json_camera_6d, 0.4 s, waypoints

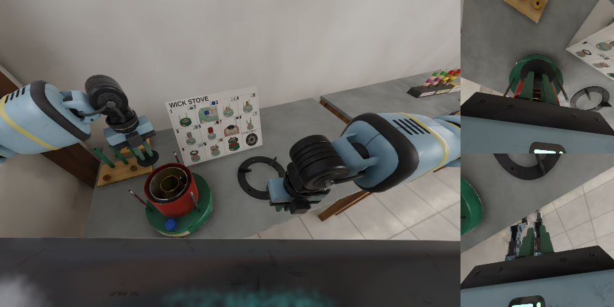R 143 145 420, -1 63 78, 100 -4 4, 12. L -279 2 507, -1 64 77, 81 -45 38, 15. Base. Camera 618, 0 -64 -77
{"right": {"position": [0.143, 0.145, 0.420], "rotation": [-0.054, -0.778, 0.626, 0.999, -0.037, 0.040], "gripper": 0.012}, "left": {"position": [-0.279, 0.002, 0.507], "rotation": [-0.589, -0.625, 0.511, 0.808, -0.450, 0.381], "gripper": 0.015}, "base": [0.000, 0.000, 0.000]}

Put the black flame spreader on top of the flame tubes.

{"right": {"position": [0.143, 0.145, 0.420], "rotation": [-0.054, -0.778, 0.625, 0.999, -0.037, 0.040], "gripper": 0.012}, "left": {"position": [-0.210, 0.026, 0.415], "rotation": [-0.611, -0.608, 0.507, 0.792, -0.461, 0.401], "gripper": 0.008}, "base": [0.000, 0.000, 0.000]}
